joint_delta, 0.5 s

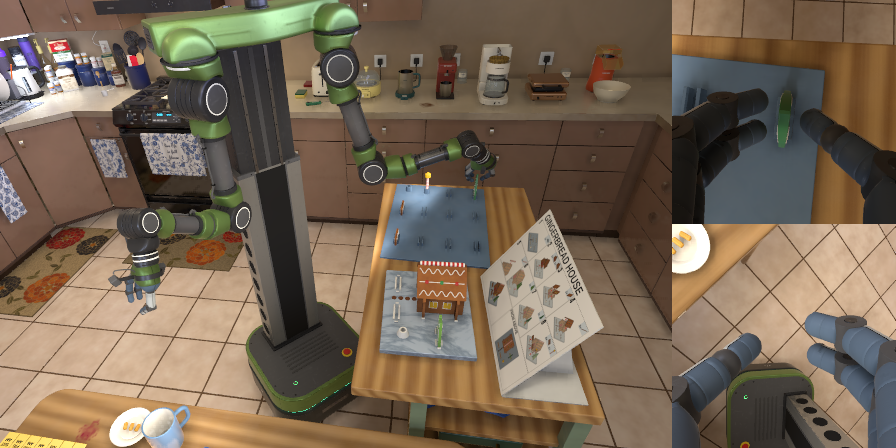R joints 60 -7 132 14 -103 109, 231 -544 160, -28 -35 -89, -93 -12 34, 29, tips 0 -24 146, 12 22 147, -12 23 147. L joints 59 9 98 -16 -62 155, 267 719 99, -41 35 -85, 71 70 -5, 21, tips 0 20 146, 12 -19 147, -12 -19 147. Torso joints 752. Base. Camera 1206 -518 942, -70 43 -57, 56 83 -6

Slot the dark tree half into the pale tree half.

R500500500500500500501t500500500i500500500m500500500 L500500500500500500480t500489500i500510500m500511500 B500500500
